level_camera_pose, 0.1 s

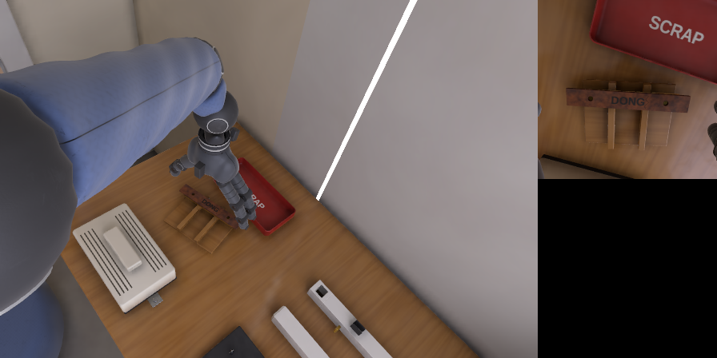R -22 713 465, 0 100 0, 84 0 -54, 152, tips 0 -104 169, 15 103 171, -15 103 171. Base. Camera 784, 13 80 59, 99 -15 0
R495678366500600500584500446152t500500500i500500500m500500500 B500500500

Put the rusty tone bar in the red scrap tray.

R495680366500600501584500445152i500501499m500501499
